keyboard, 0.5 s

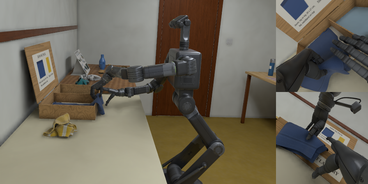R -237 565 2003, -71 64 -28, -60 -76 -23, 96, tips 17 -6 124, 26 140 100, 4 150 106, -17 142 101, -37 122 87. L -266 527 1906, 0 100 0, 100 0 8, 13, tips 15 -29 126, 21 -57 126, 4 -58 127, -13 -59 122, -28 -53 109. Base. Camera 1447, 1 24 97, 100 -5 0

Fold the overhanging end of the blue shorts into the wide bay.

L> r6 s1 x13
